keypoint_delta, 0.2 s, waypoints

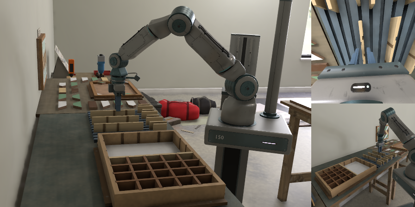R -157 445 1534, 0 100 1, 25 1 -97, 22. Base. Camera 502, 1 26 96, 100 -5 0

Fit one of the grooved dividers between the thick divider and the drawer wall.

R500518500500500500500500500 B500500500
